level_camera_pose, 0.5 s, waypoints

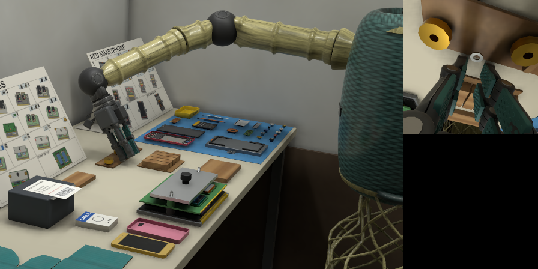R -177 657 1898, 49 85 -18, 34 0 94, 20. Base. Camera 1494, 2 30 95, 100 -7 0
R456664724549585482534500594020 B500500500

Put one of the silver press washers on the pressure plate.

R456666724549585482534500594020
